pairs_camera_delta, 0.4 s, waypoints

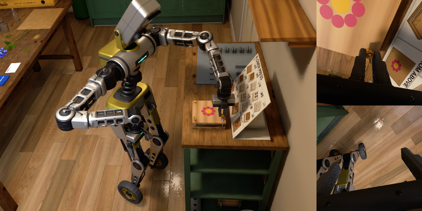R -88 197 1486, 8 74 67, -53 59 -60, 110. L 341 45 1651, 7 74 67, 100 -6 -4, 13. Base. Camera 1253, -8 -74 -67

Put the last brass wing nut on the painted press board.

R: position x=+0 y=+0 z=+0 | L: position x=+2 y=+4 z=+1 rotation rx=-0.3 ry=-0.3 rz=-0.6 grip=-13 | base forward=+0 left=+0 turn_left=+0.0
